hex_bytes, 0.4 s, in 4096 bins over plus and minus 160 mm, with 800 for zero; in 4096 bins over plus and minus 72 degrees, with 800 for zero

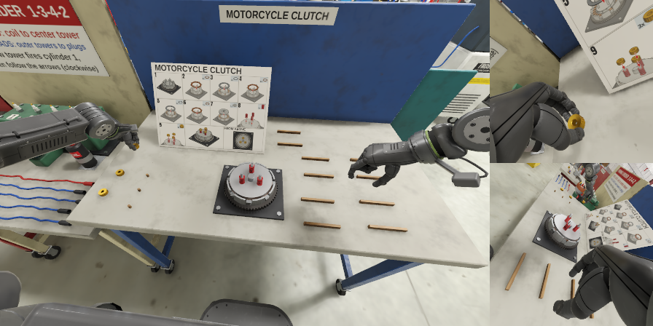R 288 357 266, 0 100 1, -90 0 44, 27, tips 13 12 105, 12 66 105, 5 37 62, -8 34 55, -18 33 50. L -399 453 489, 0 100 0, 27 0 -96, 16, tips 13 -26 104, 20 -55 105, 5 -55 104, -8 -34 49, -18 -33 44. Base. Camera 509, 0 75 67, 100 0 0

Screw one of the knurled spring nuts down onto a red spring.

800800800800800800AAE800800800800800800800800800800800800800800800BE2A7C6927FD7F8795FB68008008008008008008008008008017F47F1800800800800800800
